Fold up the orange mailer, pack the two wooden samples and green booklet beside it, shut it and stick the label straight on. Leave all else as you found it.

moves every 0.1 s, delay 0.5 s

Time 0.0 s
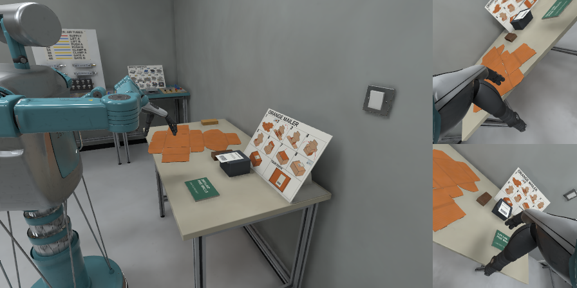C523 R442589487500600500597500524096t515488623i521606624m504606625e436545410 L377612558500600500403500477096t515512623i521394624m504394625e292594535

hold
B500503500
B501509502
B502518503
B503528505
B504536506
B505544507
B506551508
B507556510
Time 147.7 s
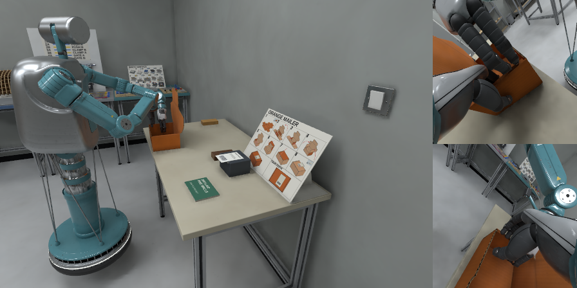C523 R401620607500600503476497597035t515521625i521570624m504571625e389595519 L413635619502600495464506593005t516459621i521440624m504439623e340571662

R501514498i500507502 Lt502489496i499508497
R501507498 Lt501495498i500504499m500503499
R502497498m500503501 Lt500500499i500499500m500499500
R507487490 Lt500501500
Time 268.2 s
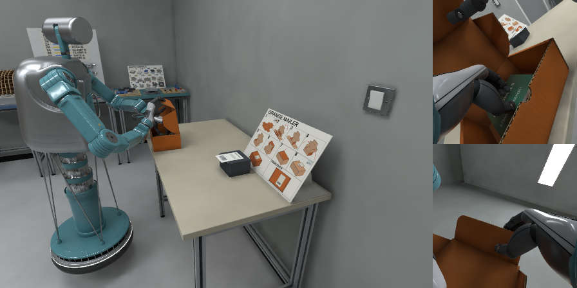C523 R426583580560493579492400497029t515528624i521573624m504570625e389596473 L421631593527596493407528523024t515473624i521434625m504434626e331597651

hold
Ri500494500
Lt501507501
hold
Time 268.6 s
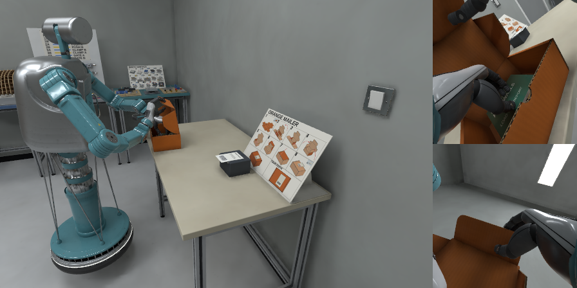C523 R426583580560493579492400497026t515528624i521570624m504567625e389596473 L421631593527596493407528523024t515472625i521434625m504434626e331597651

R502508501i499495500
R503518502499500502500
R503524502498500507500 Lt500507500
R504525502496500512500i500495499
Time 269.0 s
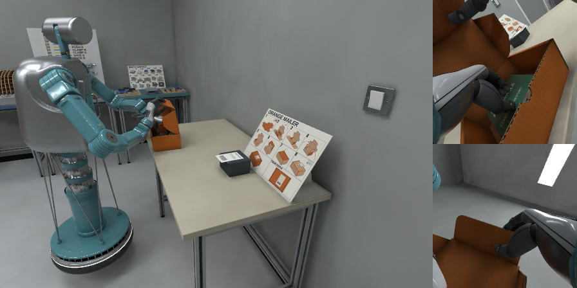C523 R426583580560493579492400497024t515528624i521567625m504567625e389596473 L421631593527596493407528523024t515472625i521434625m504434626e331597651

R506522502495501514500
R507518502494501515500m500498500
R509515503494500516500i500497499m500497500
R511514504494500516500m500494499 Lt500507502
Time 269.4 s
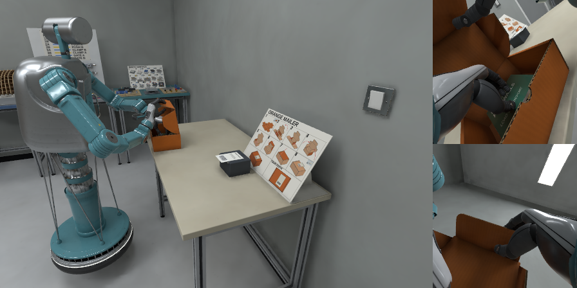C523 R427589580560496580496400498025t515528624i521567626m504567625e388597474 L421631593527596493407528523024t515472624i521434625m504434626e331597651

R512512504495500514500i500503500m500491498
R511508503496500511500m500491498
R508505502498500507500i500503500m500492498
hold
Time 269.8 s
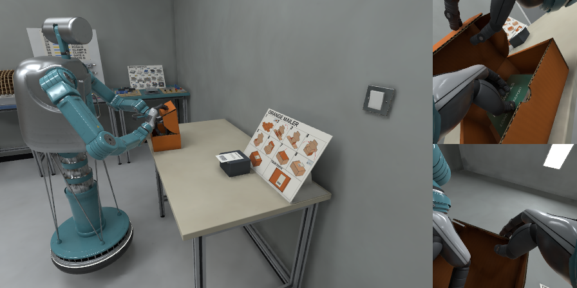C523 R429596581560514579517402505025t515528624i521563625m504573627e385599473 L421631593527596494407528523024t515473624i521434625m504434626e331597651

hold
R501500500500500501500 Lt501506501
hold
Rm500499500
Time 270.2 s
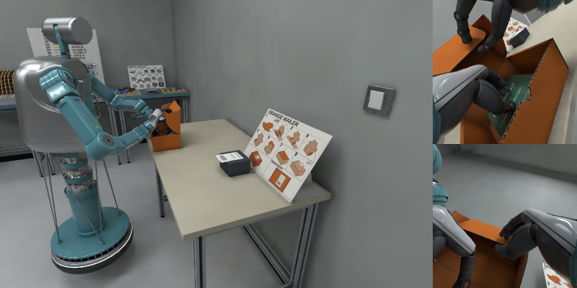C523 R433600582557527578531405510023t515528624i521565625m504566625e385599473 L421631593527596493407528523024t515473624i521434625m504434626e331597651

hold
Rm499500500
R500500500500500498500m499501500
R497498499501500495500
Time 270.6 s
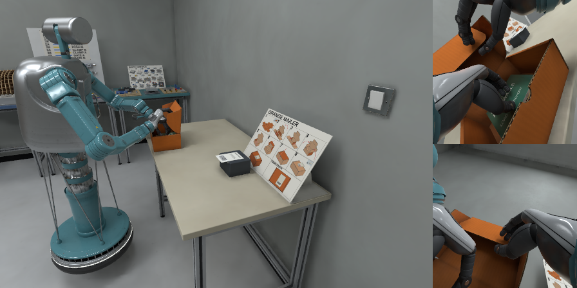C523 R433600582556528578532406510022t515528624i521566625m504564625e385599472 L421631593527596493407528523024t515473624i521434625m504434626e331597651

R494495498503500491500m500501500
R492493497505500487500m500501500 Lt500507501
R491487497504500489500
R491479498m500501500
R494474498499500504500
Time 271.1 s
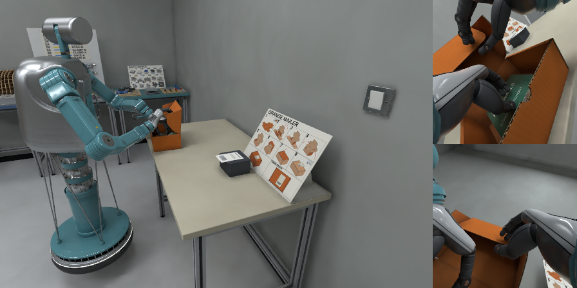C523 R432599582558524578528404509023t515528624i521566625m504565625e385599472 L421631593527596493407528523024t515472624i521434625m504434626e331597651

R497472499497500511500m501500500
R499476499496500512500 Lt500506502
R498482500496500510500
R499489500498500506500
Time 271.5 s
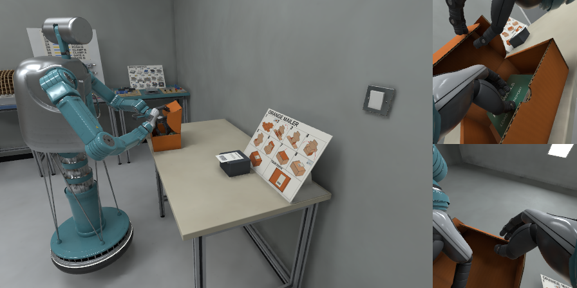C523 R429593581560514579516401505023t515528624i521566625m504566625e385599472 L421631593527596493407528523024t515473624i521434625m504434626e331597651

Lt500506501
hold
hold
R500501501
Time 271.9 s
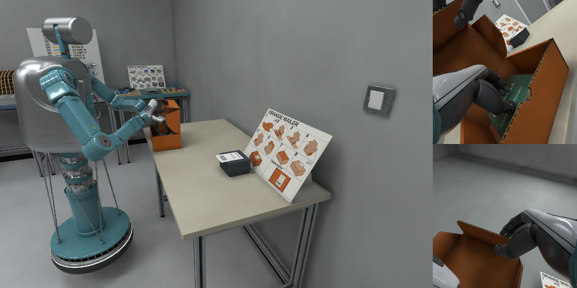C523 R427583580557528577532406511024t515528624i521566625m505566625e384598469 L421631593527596493407528523024t515472625i521434625m504434626e331597651

Rt500498500i500502500m499502500 Lt500507501
R494497497t500492500i500508500m499507500
R486492491t500487500i500513500m500513500
R484483500496498504500t500484500i500516500m500516500e507492497
R488474519492497508500t500488500i500512500m500512500e526485514
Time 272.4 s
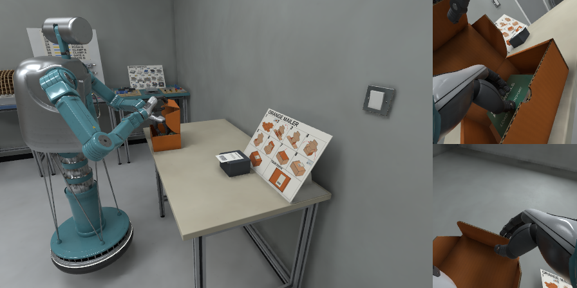C523 R427583580557528578533406510024t515528624i521566625m505566625e385598468 L421631593527596493407528523024t515472625i521434625m504434626e331597651

R494471531488496511500 L495499499500500499500t500507500
R499476533486495512500t500497500 L490489497499499496500
R501483526485495513500 L485477496498500491500e484501509
R502488518485497513500 L482469499496502485500t500497500
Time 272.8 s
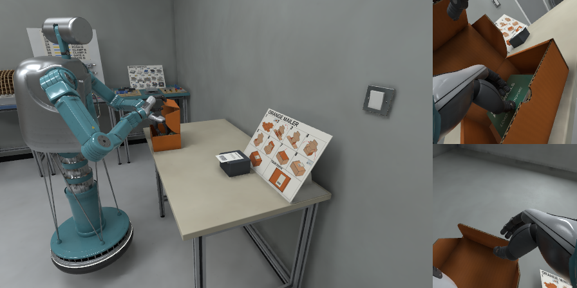C523 R423579579555531577535407512048t515516624i521579625m504579625e385596467 L421631593527596494407528523024t515472625i521434625m504434626e331597651

R504493511486498514500 L473470504495505483500t500495500
R505496507486498514500 L462473509495508484500t500495500
R505497504486498513500 L453486509495510486500t500497500
R505498503485499513500 L448503505495511488500
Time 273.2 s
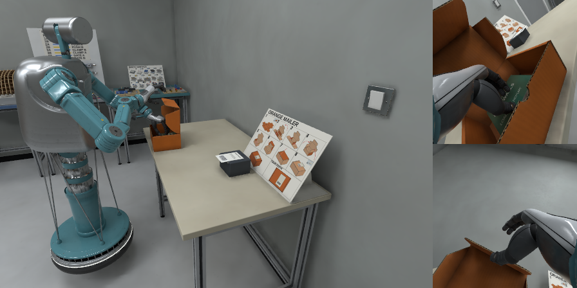C523 R421570591544553573548418531062t515509624i521585625m504585625e401586479 L418626592533594492409534523030t515479625i521434625m504434626e328598652

R506498502485499514500e515468513 L448518500495512489500
R507497502485499514500e513469513 L453527497496513490500
R507497501486499513500e509472515 L475537493497509494500
R507497501486499513500e507475515 L502544490499505498500
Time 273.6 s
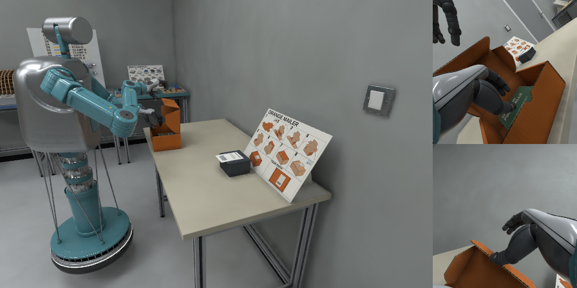C523 R423568594530574561560436548062t515508624i521585625m504585625e409573486 L404615594552583482421555528025t515474625i521434625m504434626e309595661

R508498501486499513500 L519536492
R509498501485499513500 L521521498500500500500
R509497502485499513500 L514508501
R510497502486499513500
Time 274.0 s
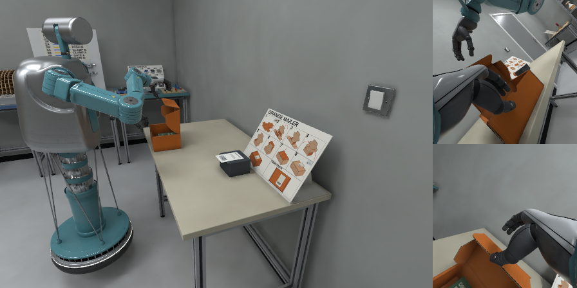C523 R425568595514589543570460560062t515508624i521585625m504585625e415561491 L387625592559575468435567536025t515473625i521434625m504434626e286595660

R512498502486500513500 L501501500
R514500503486500512500
R515501504486499512500
R517502504486499512500 Lm500499500
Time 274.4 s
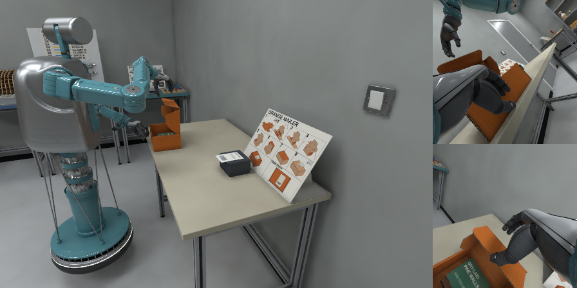C523 R427568594498597526574484566062t515508624i521585625m504585625e417551499 L394635591559574467436567537025t515473625i521434625m504434626e292602654

R515502503488499511500
R511501502491499508500
R507501501494500504500
Lm499499500
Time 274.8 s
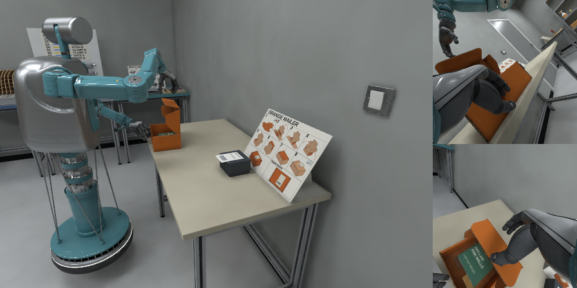C523 R432567595479598506573512567062t515508624i521585625m504585625e416544510 L394636590559574467436567537024t515473625i521434625m504434625e292602654

hold
hold
R500511500
R500523500
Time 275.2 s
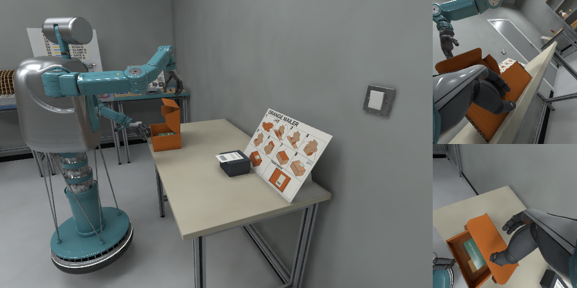C523 R436567595465593490569533565062t515508624i521585625m504585625e413539520 L394636590559574468435567537025t515473625i521434625m504434625e292602654

R501534500 Lm500499500
R501537500
R499536499501500498500
R496530499502500495500e502518485
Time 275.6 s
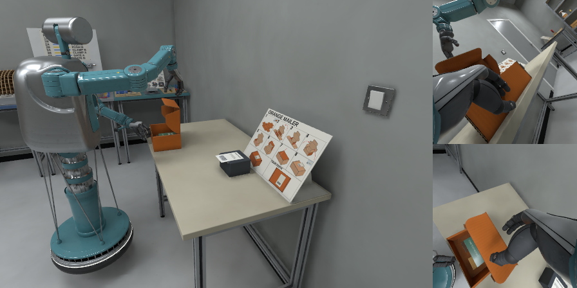C523 R437569595465593489569534564062t515508624i521585625m504585625e413539520 L394636590559574468435567537025t515473625i521434625m504434625e292602654

R493519498503500491500e503513481
R492509497504500488500e504509479
R490505496505500486500
R490505496505500486500 Lm501499501
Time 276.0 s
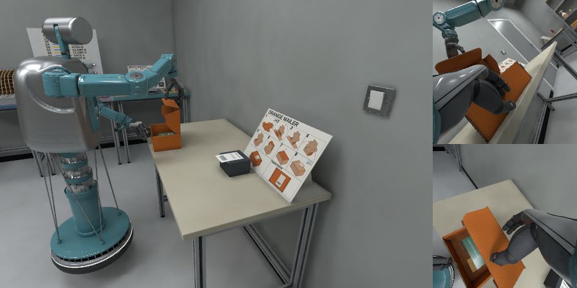C523 R437583595466593489569533564062t515508624i521585625m504585625e414548518 L394636591559574468435567537025t515473625i521434625m504434625e292602654

R490504497505500487500
R489505497504500487500
R488506496504500486500 Lm500501500
R487507496504500486500
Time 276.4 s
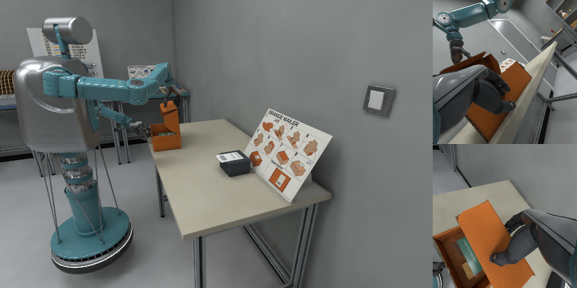C523 R434589594481598494573518566062t515508624i521585625m504585625e415553510 L394636591559574468435567537025t515473625i521434625m504434625e292602654

R486508495505500487500
R485508495505500487500
R485509495504500486500
R485511495504500486500
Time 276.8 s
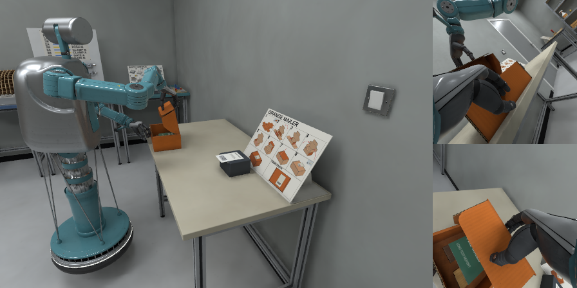C523 R430591593502600501575498566062t515508624i521585625m504585625e416556504 L394636591559574467435567537025t515473625i521434625m505433626e292602654

R485512495504500486500i501498500e497511497
R486512495504500487500
R487513496504500487500
R487514496504500486500
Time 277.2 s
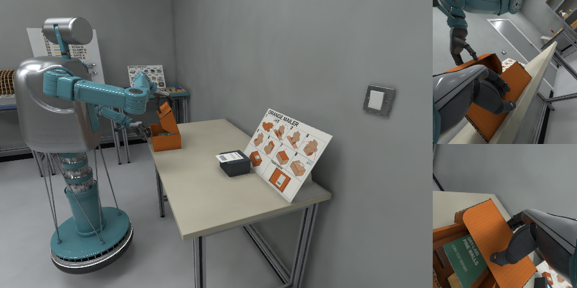C523 R425593591521597508573479565063t515508624i521587625m504585625e415561500 L394636590559574467435567537025t515473625i521434625m505434626e292602654

R488514497504500486500i501498501
R489515497504500486500
R490516497504500486500i500497500e493514504
R490517497504500486500i500497500
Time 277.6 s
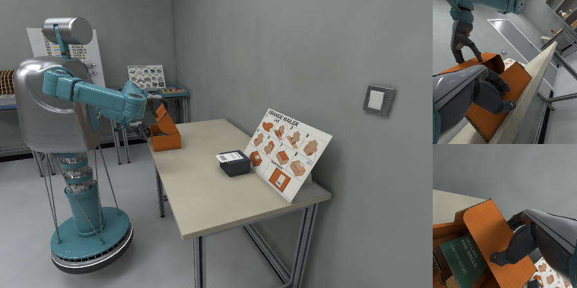C523 R420598589540591514567461563063t515508624i521586625m504585625e413566499 L394636590559574468435567537025t515473625i521434625m505434626e292602654

R491517497504501486500t501501500
R492518497504501486500
R492519497504500486500
R493520498503500486500
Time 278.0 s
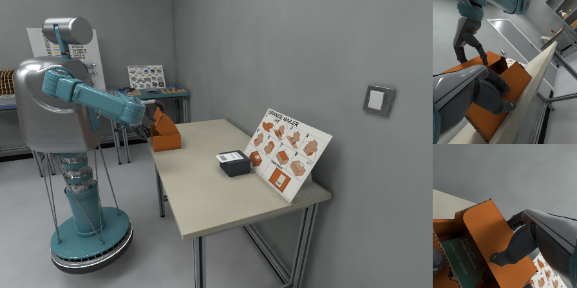C523 R415603588557580520557444560063t515508624i522586626m504585625e411573500 L394636590559574468435567537025t515473625i521434625m505434626e292602654

R494518498503501488500
R495516499503501490500t501502501
R498510500501500494500
R500505500i499497500
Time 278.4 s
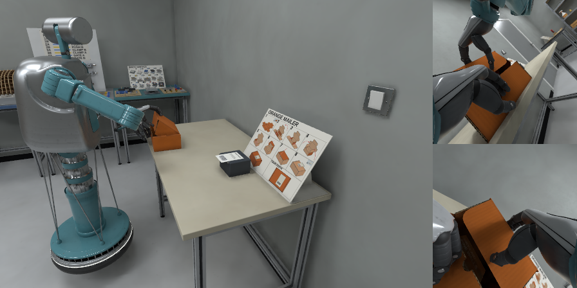C523 R412608587570567524547432556062t515508624i522585626m504585625e407580501 L394636590559574468435567537025t515473625i521434625m505434626e292602654

Rt502498500
hold
Rt502497500
R501502500500500501500t502496500i501496500
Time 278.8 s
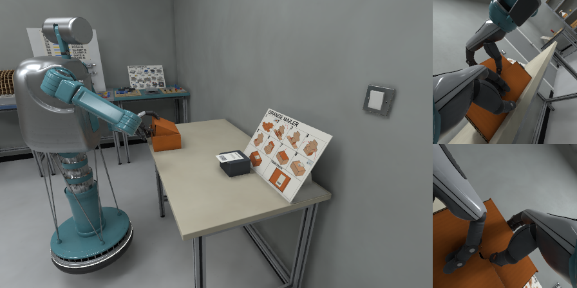C523 R410614586580554527535422552060t514511625i521586626m504585625e403585503 L394636590559574468435567537025t515473625i521434625m505434626e292602654

R501501499499499505500
R500500499499498508500t503495499
R500499499499498511500
R500498499499498513500t502495499
R499497499499497513500t502495500 L501500501m499499500
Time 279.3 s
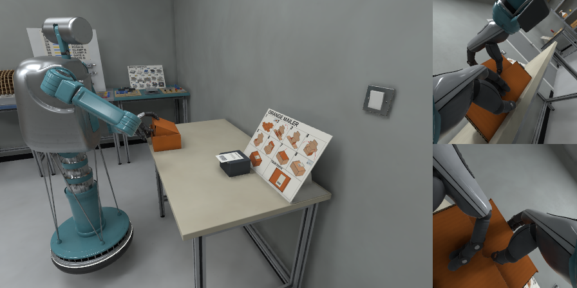C523 R410614586579555528536423552059t514511625i521586626m504585625e403585503 L394636590559574468435567537025t515473625i521434625m505434626e292602654

R498497499499497513500 Lm499498500
R499498499499497513500 Lm499498500
R500497499499497513500t500498500
R500497499499497513500t499502500e506489491 Lm499498500
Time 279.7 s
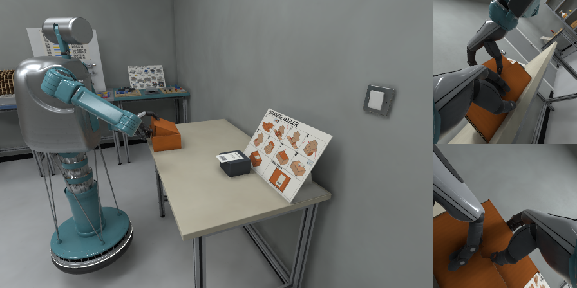C523 R409614586570565529544428554061t515510624i521585626m504585625e405583499 L394636590559574467436567537024t515473625i521434625m505436625e292602654

R500497499499497513500t498503500i500497499
R499497499500497513500
R499497499499498513500
R499498499497498512500i500498500 Lm500498501
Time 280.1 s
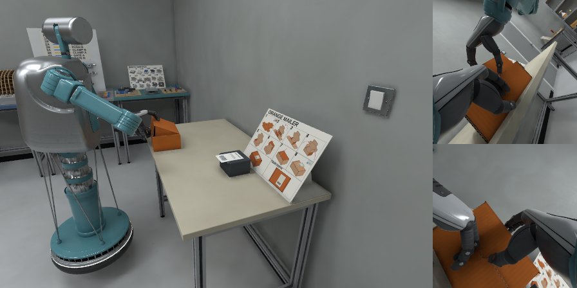C523 R408613586553579531555440557065t517505624i521585626m504585625e407580494 L394636590559574467435567537024t515473625i521434625m504434625e292602654

R500498500494499511500
R500497500492499510500e507485504
R500497500492500510500 Lm500498501
R500498500491500510500i500498501
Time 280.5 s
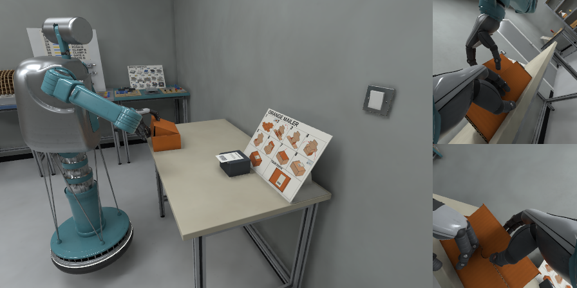C523 R407612585537587532564452560062t515508624i521585625m504585625e409576491 L394636590559574468436567537024t515473625i521434625m504434625e292602654

R500498500491500510500
R500499500491500509500
R499500501491500509500
R498503501491500510500e504490510
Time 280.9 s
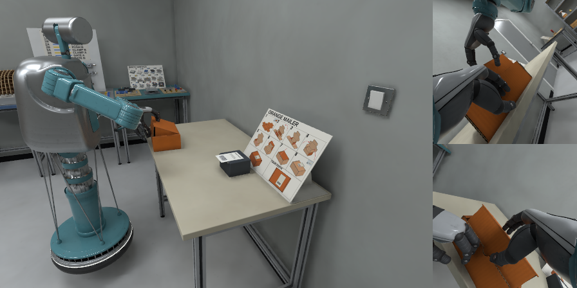C523 R407611585525594524568466564062t515508624i521585625m504585625e411571491 L394636591559574468435567537025t515473625i521434625m504434625e292602654

R497508500491500509500 Lm500498500
R497513499493500508500
R497512499495500505500
hold
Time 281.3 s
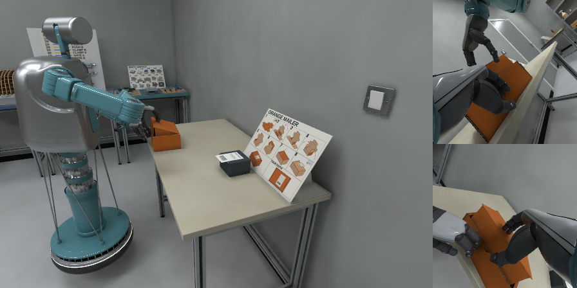C523 R406611585511599511572484568062t515508624i521586626m504585625e413567495 L394636591559574468435567537025t515473625i521434625m504434626e292602654

hold
R500501500
hold
R500502500500500501500i501498499
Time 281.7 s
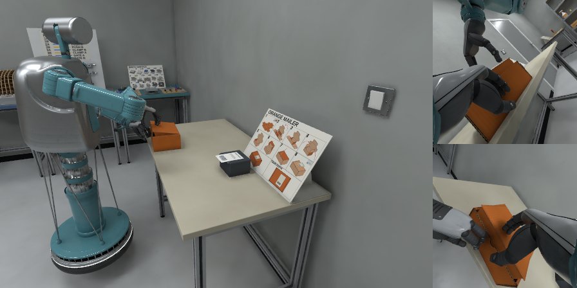C523 R404615584500600501573499568062t515508624i521585626m504585625e413566498 L394636591559574468435567537025t515473625i521434625m504433625e292602654

R499507500498500502500
R499512500497501503500
R499513501497501503500
R499511500498500502500
R500507500i499501500
Ri499502501m501500501 Lm499499501
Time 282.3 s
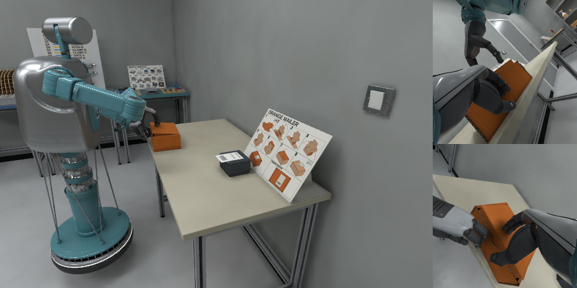C523 R404616584499600500573501568062t515508624i522584625m504585625e413566498 L394636591559574468435567537025t515473625i521434625m504433625e292602654

hold
hold
hold
hold
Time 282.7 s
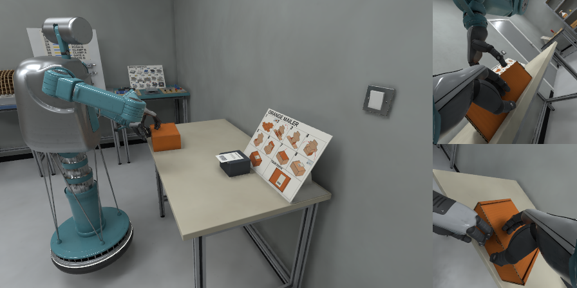C523 R404620584496600497573505568061t515508624i522583625m504586625e412568499 L394636591559574468436567537025t515473625i521434625m504433625e292602654

Lm500499500
hold
Ri500501499
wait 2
R500504500
R500506500
Ri500500501m500502501 Lm500499500
hold
Rm500503501
hold
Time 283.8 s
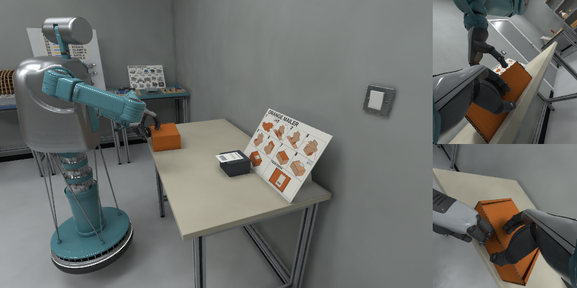C523 R404620584497600497573504568062t515508624i521585625m504585625e412568499 L394636590559574468436567537025t515473625i521434625m504434625e292602654

Rm500504501
R500505499
R500502499
R500498499m501504501 Lm499499500
R500494500i500499500
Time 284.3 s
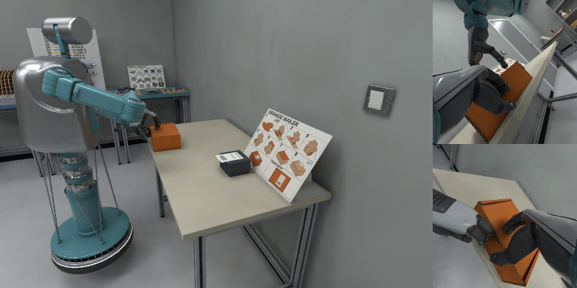C523 R404620584498600498573503568062t515508624i521585626m504584625e412568499 L394636590559574468436567537025t515473625i521434625m504434625e292602654

R501488499
R503480492501500499500m500499500e505486491
R505473484502500498500m499498499
R506474482502500498500
R505479485502500498500
R503488492 Lm501500500
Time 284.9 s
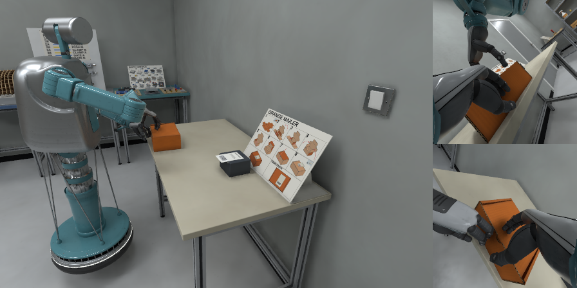C523 R404618584496600497573505568064t515508624i521585626m505588626e413567499 L394636591559574468435567537025t515473625i521434625m504433625e292602654

hold
R500500500
hold
hold
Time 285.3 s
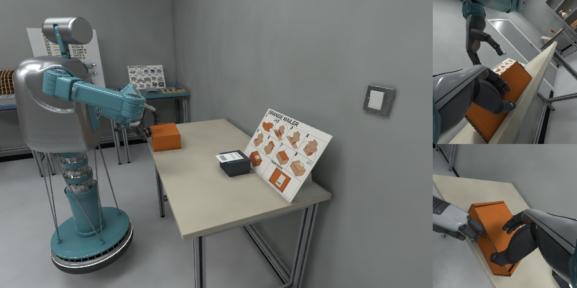C523 R406609578499600500573501568062t515508624i521585626m504586625e415561492 L394636591559574468435567537025t515473625i521434625m503433625e292602654

R506499492501501499500t500506500i500495500m500495500 L490499498500502500500
R513499482502502497500t500512500i500490500m500489500 L482495498501503501500
R519498472504502496500t500512500i500489500m500488500 L489481504505505504500
R524498465504502494500t500511500i500489500m500488500e492494453 L501467512509508508500e536454551
R527498462505503494500t500505499i500495499m500498499e488492450 L509464519510509510500
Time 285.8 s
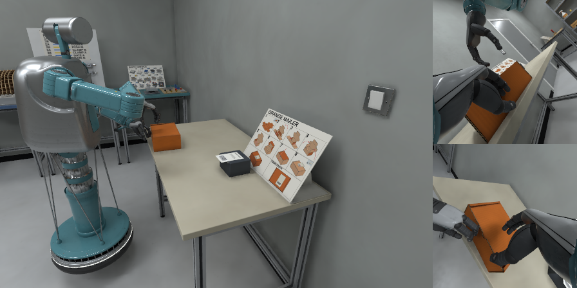C523 R406607577500600500573500568062t515508624i521585626m504586625e415561491 L394636591559574468435567537025t515473625i521434625m504433625e292602654

R526497463505503494500t500498500i500498500m500499500 L510469519510508510500
R525497463504503494500t500501500i500498500m500498500 L512473520510508509500e538445528
R527497462504503494500t501509499i500492499m500496500 L515477521511509510500e534448519
R528498460505503494500t500502500i500498500m500498500 L518480522511509511500e533451513
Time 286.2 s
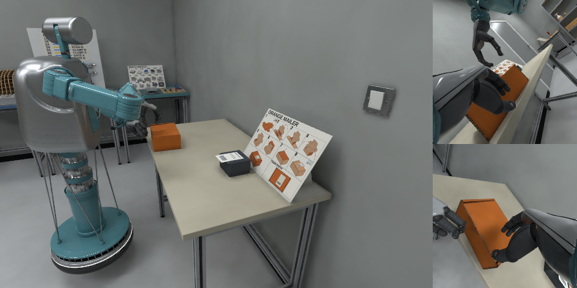C523 R414606566506600505575492566038t515521624i521573626m504573625e413560477 L390628592552579468435561546025t515473625i521434625m504433625e297591665

R529498458506504494500t500505499i500496499m500498500 L520482522511509511500e533452508
R530498457506504493500t499498501i500503501m500500501 L521483523511509511500
R530497457505504493500 L522485524512509511500
R528497460505503493500 L522487523512509511500
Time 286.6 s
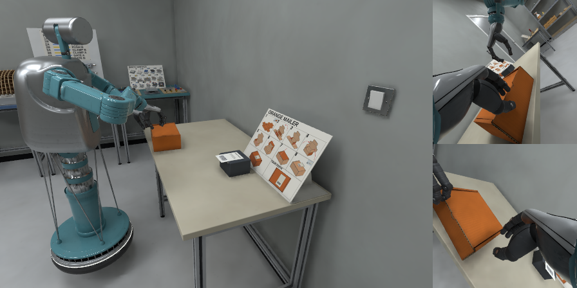C523 R425604551515598511577482562030t515524624i521568625m504570625e405556457 L394618601537590476434543562025t515473625i521434625m504433625e313569679

R522498468504502495500t500499500i500501500 L522488522511509512500
R515499478503502496500 L522489523511509512500
R508499490 L523490523512509511500
L521491521511509510500
